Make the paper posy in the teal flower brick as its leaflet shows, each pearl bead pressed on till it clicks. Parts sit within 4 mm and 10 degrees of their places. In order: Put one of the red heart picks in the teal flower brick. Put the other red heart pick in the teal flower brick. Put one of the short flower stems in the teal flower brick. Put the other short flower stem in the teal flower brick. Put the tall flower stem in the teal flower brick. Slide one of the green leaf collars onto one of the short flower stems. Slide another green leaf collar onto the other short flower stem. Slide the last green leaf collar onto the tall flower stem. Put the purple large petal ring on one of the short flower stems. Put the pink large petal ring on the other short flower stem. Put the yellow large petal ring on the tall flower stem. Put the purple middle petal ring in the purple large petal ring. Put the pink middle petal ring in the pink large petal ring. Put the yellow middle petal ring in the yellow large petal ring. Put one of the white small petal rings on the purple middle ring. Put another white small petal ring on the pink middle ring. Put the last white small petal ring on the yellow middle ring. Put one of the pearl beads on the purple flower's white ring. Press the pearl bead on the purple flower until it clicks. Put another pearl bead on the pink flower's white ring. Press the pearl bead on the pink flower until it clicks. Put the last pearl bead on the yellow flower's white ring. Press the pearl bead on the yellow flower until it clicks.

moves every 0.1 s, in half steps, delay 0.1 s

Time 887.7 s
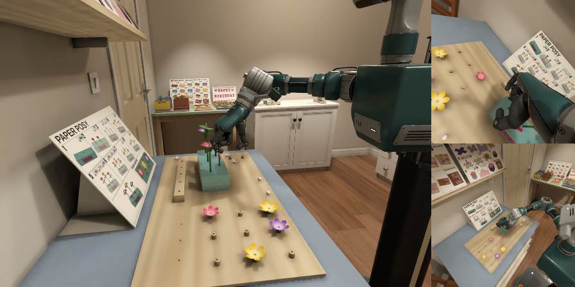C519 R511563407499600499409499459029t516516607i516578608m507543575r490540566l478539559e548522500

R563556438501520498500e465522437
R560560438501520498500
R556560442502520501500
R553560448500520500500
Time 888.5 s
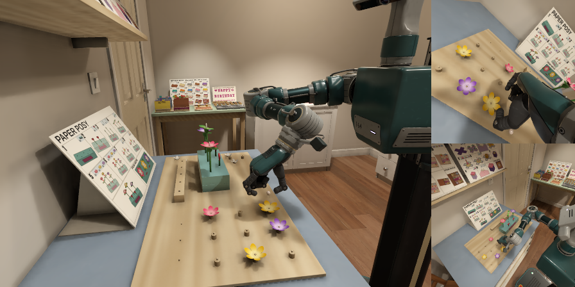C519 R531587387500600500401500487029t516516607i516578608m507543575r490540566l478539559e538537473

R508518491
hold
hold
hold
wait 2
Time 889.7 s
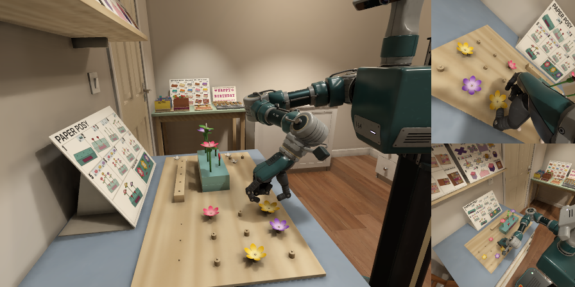C519 R532589386500600500401500490029t516516607i516578608m507543575r490540566l478539559e538539471

R504524500
R503520499e503506499
R501516498e502502501
R501510498
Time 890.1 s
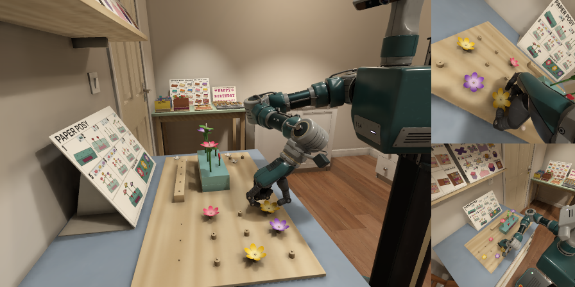C519 R532594387500600500400500491029t516516607i516578608m507543575r490540566l478539559e539540470

R504506498
hold
hold
R501498498t500502500i500497500
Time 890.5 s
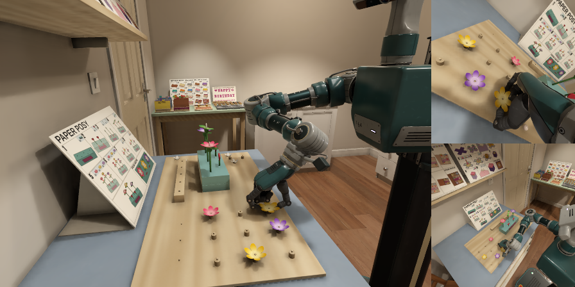C519 R532595387500600500400500491029t516516607i516578608m507543575r490540566l478539559e539541470

Rt500505500i500495500
Ri500495500
Rt501504500i501495500
Ri501495500
Rt500499499i500499499m500500499r500500499
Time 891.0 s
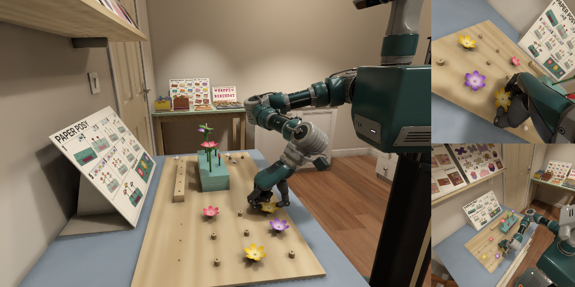C519 R532595387500600500400500491022t516521607i516573608m507543575r490540566l478539559e539541470

Rm500500498r500500498l501500499
Rm500500497r500500497l501501498
Rt500501500i500498500
Rm500500498
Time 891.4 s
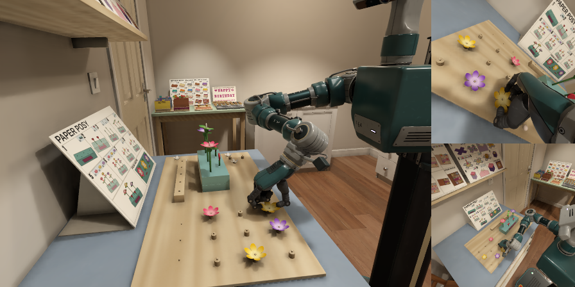C519 R532595387500600500400500491022t516520606i517571607m507543572r490540563l479540557e539541470

Rl500500499
R501498498i500499500
R501490498
R500480500t500502500i500498500r500501499
R498470503500498500500
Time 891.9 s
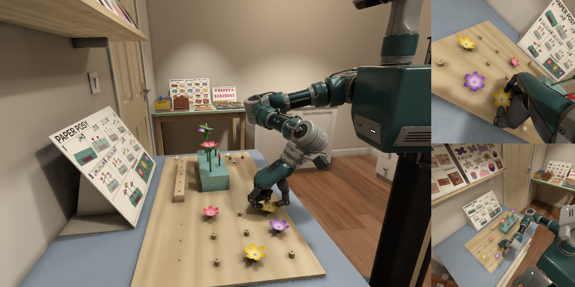C519 R532593387500600500400500491021t516521606i517570607m507543571r490540563l479540557e539540470

R494462510500494500500
R484450523500490500500i500498500
R475440538500486500500t500502500e508452561
R464432553500484500500e516446582
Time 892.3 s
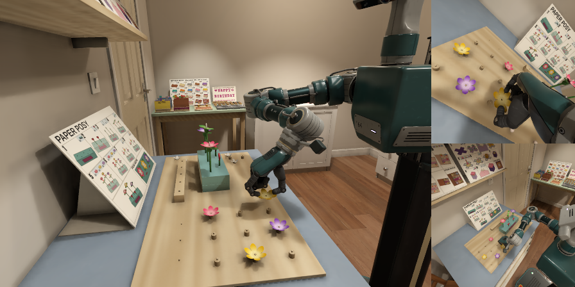C519 R529583392500600500401500484020t517522607i517570608m507543571r490541562l479540556e539533478

R458428561500482500500i500498499e526448593
R453428567500482500500e535456589
R452428569500482500500e541458590
R452430569500482500500
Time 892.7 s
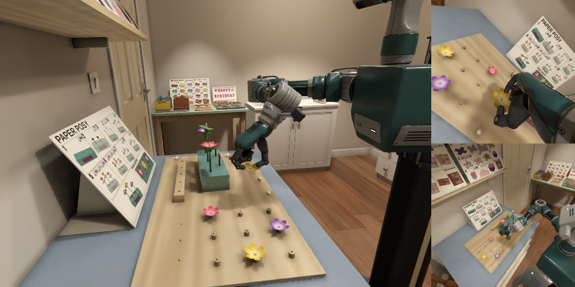C519 R520569404500600500404500473019t516522607i517570608m507543571r490541562l479540556e544525492

R452432569500482500500
R449432570500482500500
R449436572500482500500
R448438574500484500500
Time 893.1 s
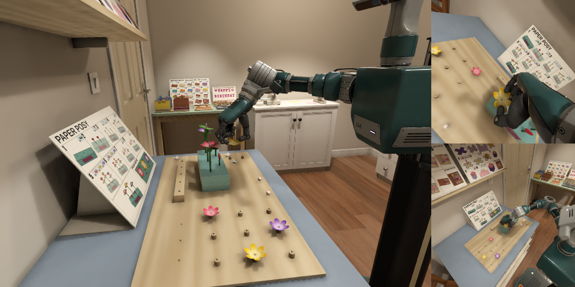C519 R508553421500600500409500459019t516522607i517570608m507543571r490541562l479540556e555517510

R448440574500484500500
R447442573500482500500e529486529
R448446571500482500500e525488524
R454456565500482500500e517488515
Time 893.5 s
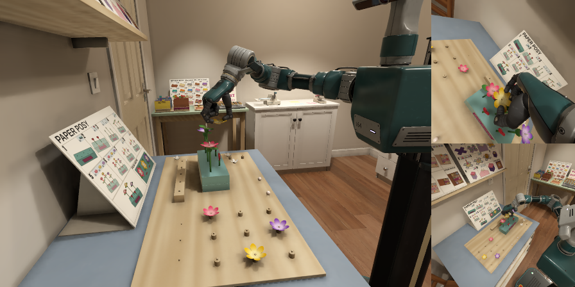C519 R496541438500600500415500448019t516522607i517570608m507543571r490541562l479540556e562514517

R461468556501482503500e509496508
R469480544501486503500
R479494532500490500500
R491500515
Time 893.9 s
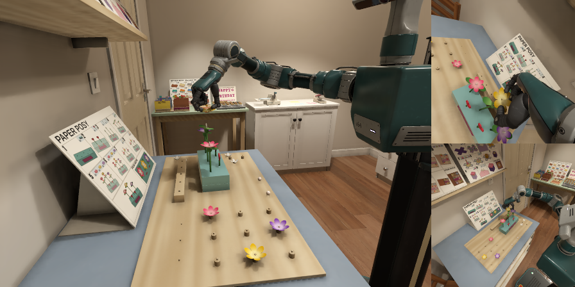C519 R489537448500600500421500439019t516522607i517570608m507543571r490541562l479540556e563514518

R498500503
hold
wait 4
R503498495
hold
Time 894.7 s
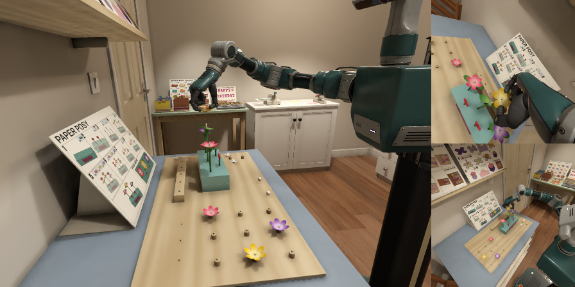C519 R488537449500600500421500438019t516522607i517570608m507543571r490541562l479540556e563514518

hold
hold
R504516498498504499500
R504532498498506499500
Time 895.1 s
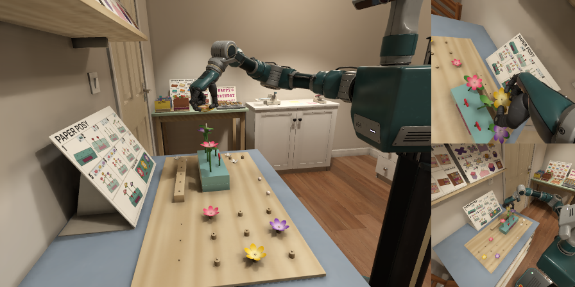C519 R488537448500600500421500439019t516522607i517570608m507543571r490541562l479540556e563515518

R503538499498506499500
R503530499
R501522498
R501518498
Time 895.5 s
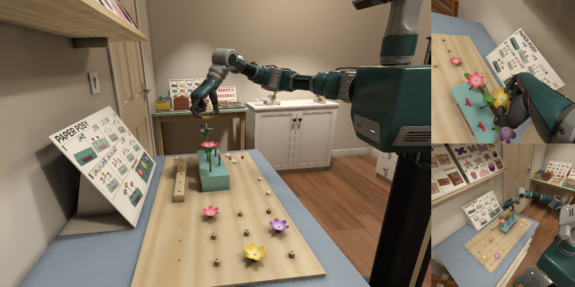C519 R489543448501600498419500441019t516522607i517570608m507543571r490541562l479540556e564517519

R501514498
R502512497
R502510497
R504510498
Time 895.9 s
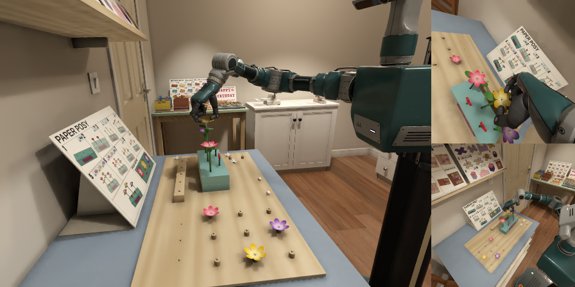C519 R488547448501600498419500441019t516522607i517570608m507543571r490541562l479540556e565519520

R503512499
R501512498
R501512498
R502510497
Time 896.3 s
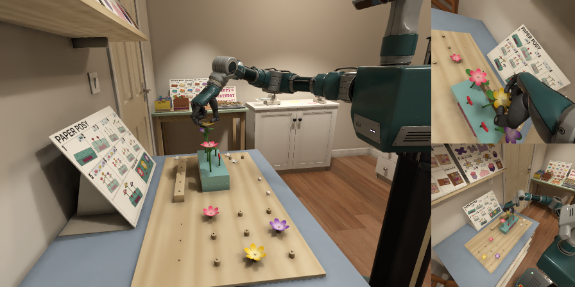C519 R488550448501600498419500441019t516522607i517570608m507543571r490541562l479540556e565520520

Rt500500499i500500499r500500501l500500501
Rt500497500i500504500m500500502r500500502l500500502
Rt498495500i499507500m500500504r500499503l500499503
Rt499495500r500500502l500500502
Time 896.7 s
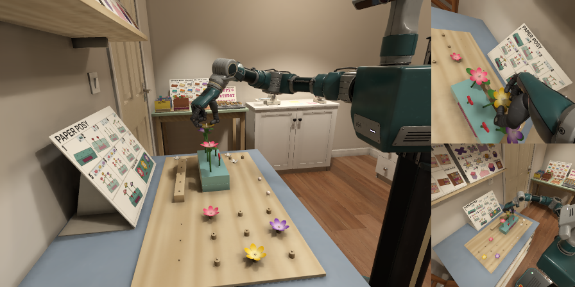C519 R488551448501600498419500441021t516521606i517571607m507543571r490541563l478540557e565521520

Rr500500502l500500501
Rt501499500r500500501
hold
hold
R501484498
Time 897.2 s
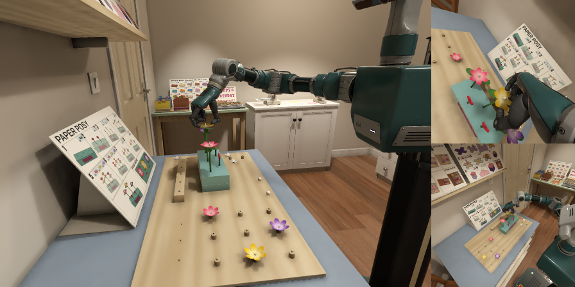C519 R488551448501600498419500441028t516517607i516577608m507543575r490540566l478539559e565521520

R503466495t500502500i500498500
R510452483500502500500m500500499r500500499
R520450467500504500500m500500498r500500498l501500499e490468489
R533464441502508501500m499500500r500499500l501500500e484470484
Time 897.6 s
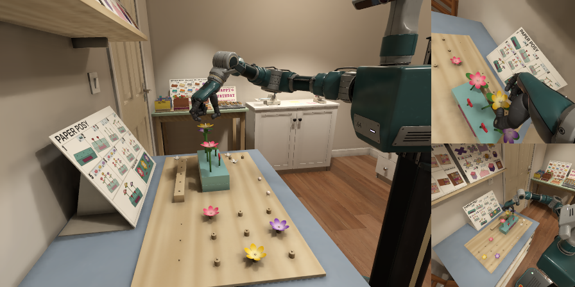C519 R490543445501600498418499443026t516518607i516575608m507543574r490541565l478539559e564516519

R547488418503512499500t500501500r500500501
R553512408501514498500
R553526408500516500500
R552538410500514500500
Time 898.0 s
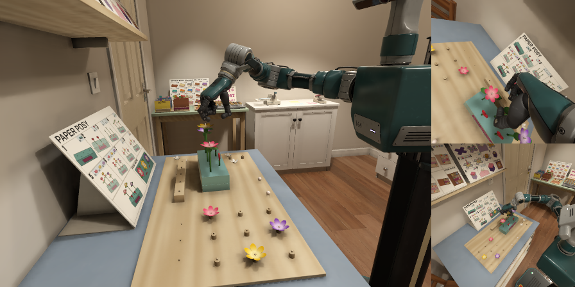C519 R500543427501600499413500451025t516519607i516575608m506543574r490540566l479539559e558514513

R551544412500514500500
R548548412500514500500
R550550413502514501500e457502439
R550552413502514501500e456504429
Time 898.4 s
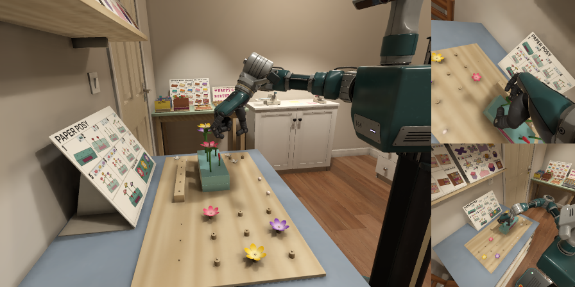C519 R510554409500600499408500460025t516519607i516575608m506543574r490540566l479539559e549515501

R549554415500516500500
R547556418500516500500
R546558420500514500500
R546560420502514501500
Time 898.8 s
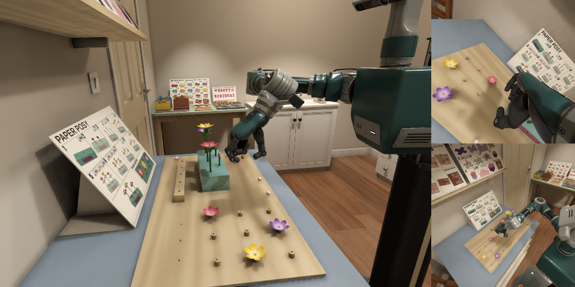C519 R520566392500600499404500471025t516519607i516575608m506543574r490540566l479539559e540519484

R546562420502514501500
R545562422500514500500
R541562429500514500500
R536558440500514500500
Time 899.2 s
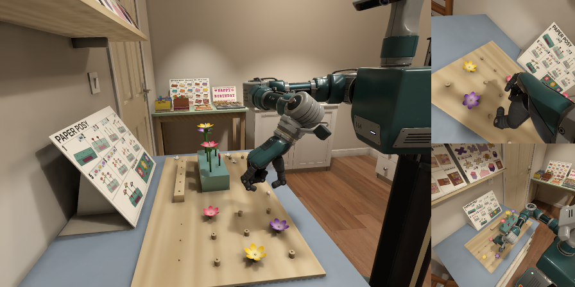C519 R528577378500600499402500480025t516519607i516575608m506543574r490540566l479539559e536525468

R531552449502514501500
R523542462502512501500e508558451
R515530474500508500500e512562472
R509516489e509538489
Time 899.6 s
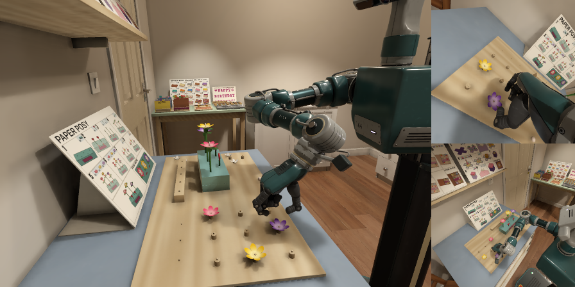C519 R534588368500600500401500489025t516519607i516575608m506543574r490540566l479539559e537539451

hold
R501500498
hold
R500502500
R502510501e503514502
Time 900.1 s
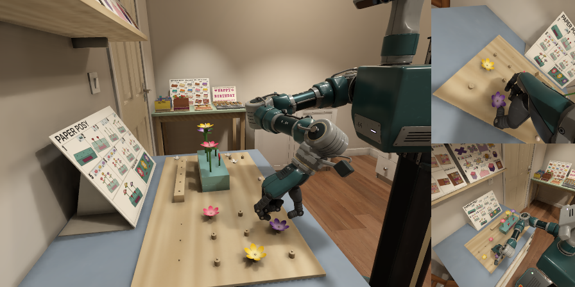C519 R534589367500600500401500490025t516519607i516575608m506543574r490540566l479539559e538540451

R503520499e507528500
R501522498e509532501
R501518498e508528502
R502514501
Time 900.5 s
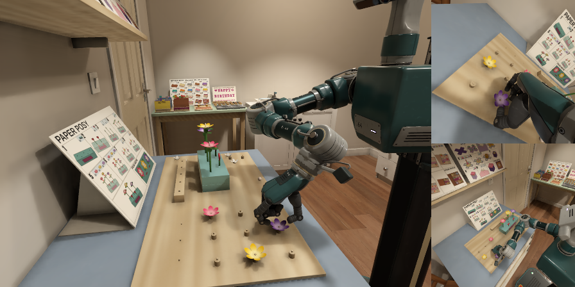C519 R534593367500600500401500490025t516519607i516575608m506543574r490540566l479539559e539545451

R502510501
hold
R501502498
Rt500502500i500497500
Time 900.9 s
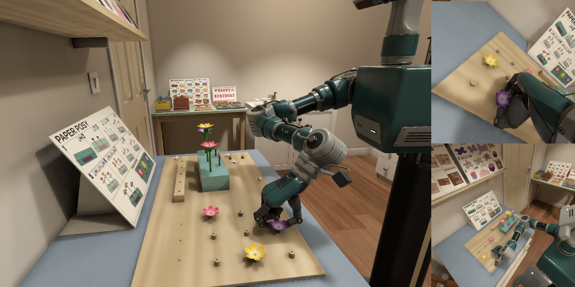C519 R534595367500600500401500490025t516519607i516575608m506543574r490540566l479539559e539547451

Rt501504500i501495500
Ri501495500
Ri501495500
Ri500495500
Rt500498500i500499500
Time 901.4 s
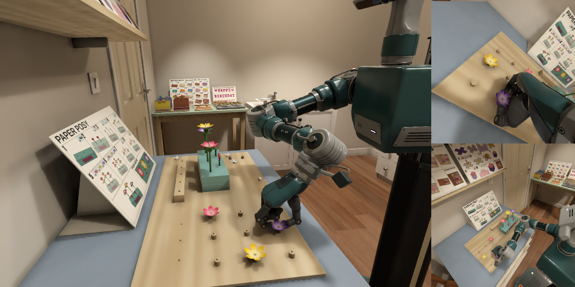C519 R534595367500600500401500490018t517523607i517569608m506543574r490540566l479539559e539547451

Rt500500499m501500499r500500499l500500499
Ri500500499m501500498r500500498l500500498
Rt500502499i500498499m500500497r500500497
Rt500502500l500500498
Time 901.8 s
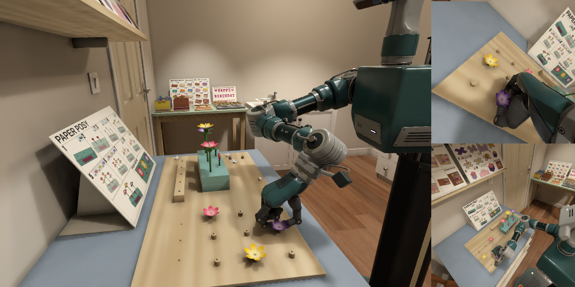C519 R534595367500600500401500490018t517522606i517568608m507543573r490540565l479539558e539547451

Rm500500498
hold
hold
R502502501
R501502503
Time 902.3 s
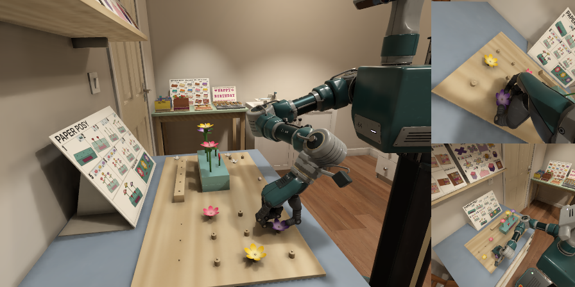C519 R534594367500600500401500489017t517524606i517568607m506543570r490540563l479539557e539547451

hold
hold
hold
R502490501
R502478501
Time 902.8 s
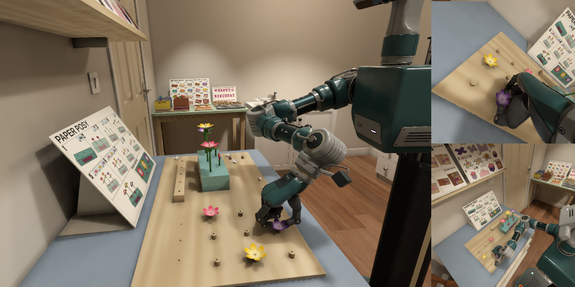C519 R534594368500600500401500489016t517524606i517568607m506543570r490540563l479539557e539547452

R498468503
R497460510
R490446524
R482436541
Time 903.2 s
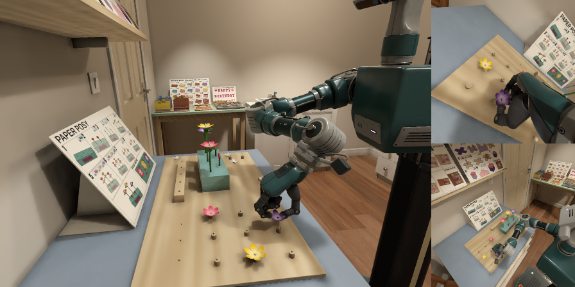C519 R533587369500600500401500490016t517524606i517567607m506543570r490540563l479539557e539545452

R474428559e491452562
R468428572e492426579
R464430579e499424591
R462434582
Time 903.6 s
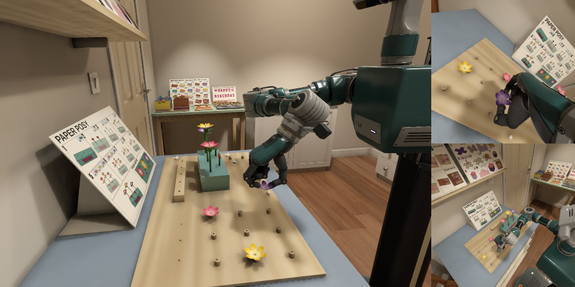C519 R526571385500600500401500490016t517524606i517567607m506543570r490540563l479539557e537530470

R463438585502498501500
R462442587
R459446587
R458450589
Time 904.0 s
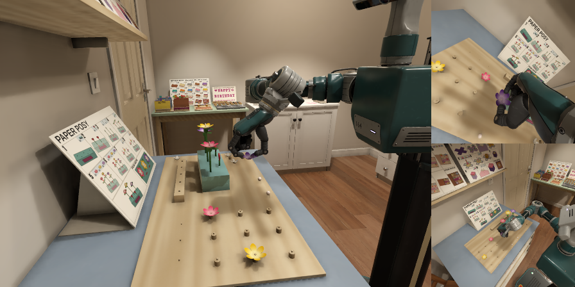C519 R518559401499600500401500489016t517524606i517567607m506543570r490540563l479539557e540525484

R459454592e542478586
R459456592500498500500
R458458594
R456462593
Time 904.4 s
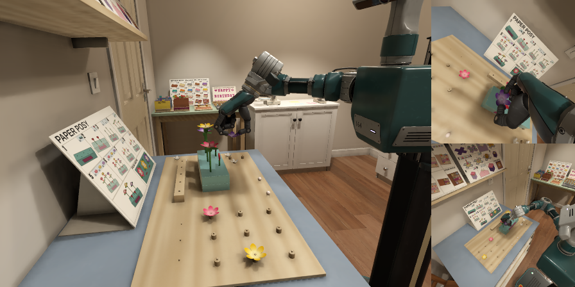C519 R508549424500600500401500488016t517524606i517567607m506543570r490540563l479539557e552520506

R457466595
R457470595
R456474597
R456482597
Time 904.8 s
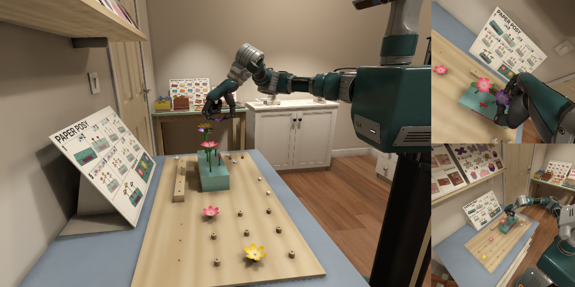C519 R498542444500600500401500488016t517524606i517567607m506543570r490540563l479539557e561520517

R456490597500498500500
R457500595
R462514582
R471526564
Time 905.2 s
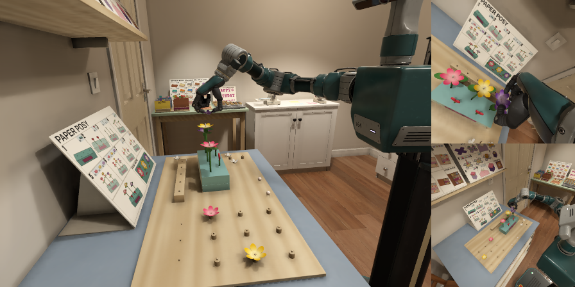C519 R489542465500600500401500487016t517524606i517567607m506543570r490540563l479539557e569522523

R481532542
R490530524
R497518510
hold
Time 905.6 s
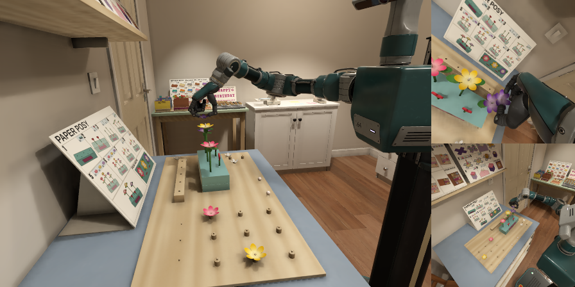C519 R485548471500600500401500487016t517524606i517567607m506543570r490540563l479539557e571525525

hold
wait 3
R503496495
hold
hold
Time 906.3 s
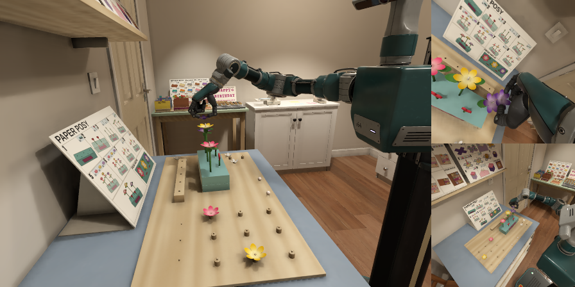C519 R485548471500600500401500487016t517524606i517567607m506543570r490540563l479539557e571525525

hold
R502514497503502499500
R502528497504504500500
R502532497
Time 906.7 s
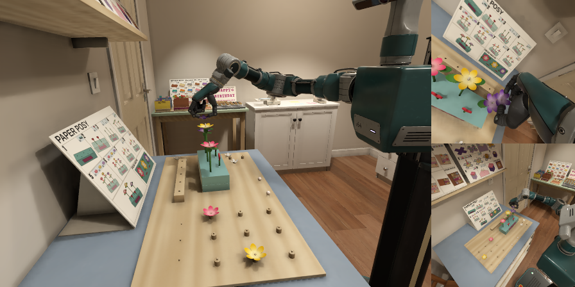C519 R485550471500600501401500488016t517524606i517567607m506543570r490540563l479539557e571525525

R504524498
R504520498
R503516499
R501512498
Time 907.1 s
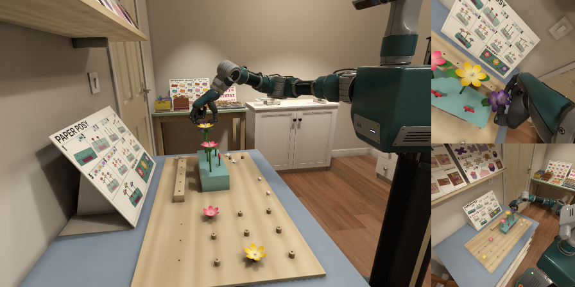C519 R486555471500600502401500488016t517524606i517567607m506543570r490540563l479539557e572527525

R501510498
R502510497
R503510499
R503508499
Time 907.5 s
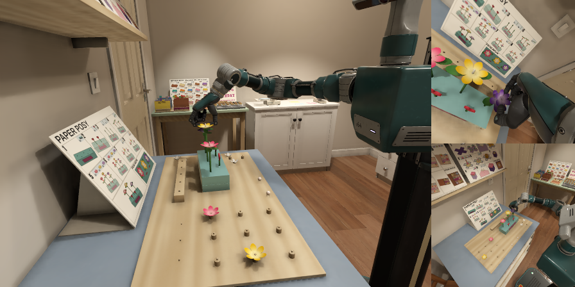C519 R485558471500600502401500488016t517524606i517567607m506543570r490540563l479539557e572528525

R501508498i500498500
Ri500499500m500500501l500500501
R502502497t500498500i500503500m500500503r500500502l500500502
Rt499497500i499505500m500500504
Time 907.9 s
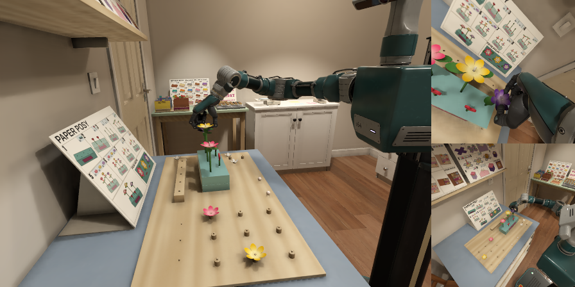C519 R485559471500600502401500488016t517524606i517567608m506543571r490540563l479539557e572529525

Ri499506500r500500502l500500502
Rt500499500i500503500r500500502
Ri500501500
hold
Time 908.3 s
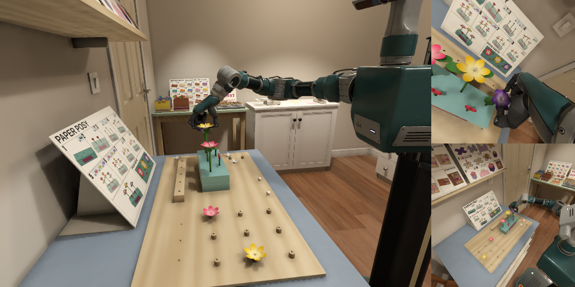C519 R485559471500600502401500488022t516521606i517573608m506543574r490540566l478539559e572529525

hold
R501482498
R502464497t500498500i500501500
R503448483
